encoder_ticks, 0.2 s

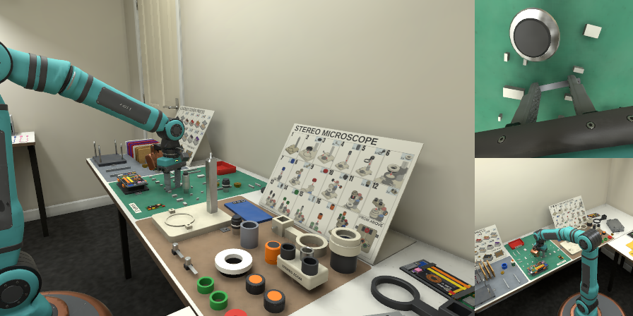R joints 34 -1 119 1 62 -107, 506 -301 792, 0 1 -100, -95 30 0, 41. Base. Camera -507 -795 1182, 94 22 -24, 23 -97 0
2438,2033,3407,2054,2753,829,41,0,0,2048

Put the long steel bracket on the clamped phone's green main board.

2445,2027,3428,2053,2743,973,42,0,0,2048
